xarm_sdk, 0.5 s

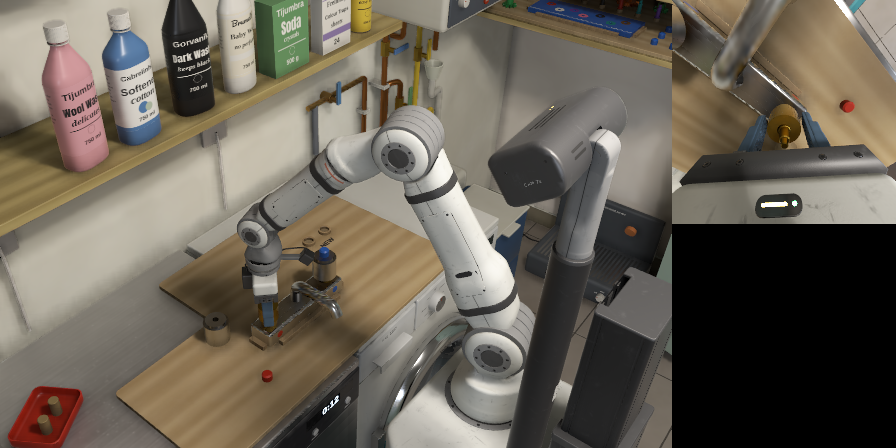R 510 137 85, -1 -1 -100, -72 69 0, 50. Base. Camera -306 886 1147, 51 -61 -61, -77 -64 0
arm.set_servo_cartesian([509.9, 137.0, 84.7, 180.0, -0.7, -133.8])
arm.set_gripper_position(390)
base.move(0.0, 0.0, 0.0)

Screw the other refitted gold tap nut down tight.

arm.set_servo_cartesian([509.8, 136.9, 83.8, 179.6, -0.3, -70.7])
base.move(0.1, 0.0, 0.0)
